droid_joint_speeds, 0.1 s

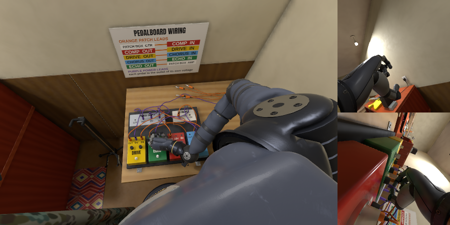R joints 40 42 -122 100 -66 -69 53, 397 -164 87, 91 -24 -35, 26 96 1, 0, tips 20 36 107, 19 54 108, 7 45 63, -10 44 55, -22 42 50. L joints -1 65 -13 139 153 49 -98, 520 285 486, 87 0 -50, -50 0 -87, 33, tips 15 -13 110, 15 -80 110, 7 -43 74, -10 -40 66, -21 -39 60. Torso joints 912. Base. Head -36 58. Camera 105 -40 789, 43 -31 -85, -59 -81 0

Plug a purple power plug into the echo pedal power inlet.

[-0.01, -0.03, 0.01, -0.06, 0.00, 0.02, 0.03, 1.00, 0.000, 0.019, -0.010, -0.001, -0.021, -0.010, 0.000, 0.000, 0.000, 0.000, 0.000, 0.000, 0.000, 0.000, 0.000, 0.03, -0.01, -0.02, -0.02, 0.01, -0.01, -0.01, 0.65, 0.000, 0.000, 0.000, 0.000, 0.000, 0.000, 0.000, 0.000, 0.000, 0.000, 0.000, 0.000, 0.000, 0.000, 0.000, 0.000, 0.000, 0.000, 0.00, 0.00, 0.00]
